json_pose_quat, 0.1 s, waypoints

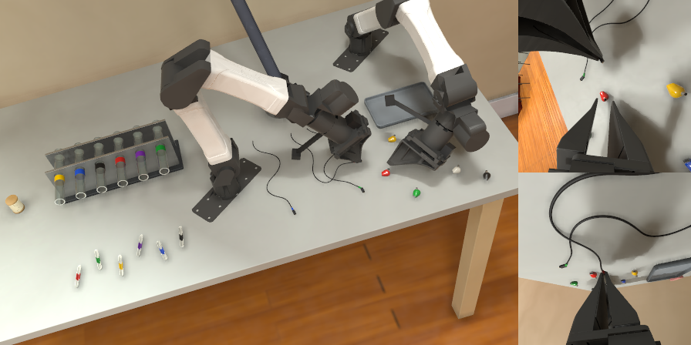R 293 -79 36, 47 44 -77, -70 72 -2, 5. L 370 -36 37, -30 -55 -78, -8 83 -56, 23. Camera 829 -808 1126, -50 40 -77, 76 62 -17
{"right": {"position": [0.293, -0.079, 0.036], "rotation": [0.318, -0.356, 0.871, 0.120], "gripper": 0.005}, "left": {"position": [0.370, -0.036, 0.037], "rotation": [0.157, -0.009, -0.942, 0.295], "gripper": 0.023}}

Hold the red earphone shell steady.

{"right": {"position": [0.293, -0.078, 0.035], "rotation": [0.317, -0.349, 0.874, 0.118], "gripper": 0.000}, "left": {"position": [0.372, -0.033, 0.035], "rotation": [0.137, -0.103, -0.936, 0.307], "gripper": 0.015}}
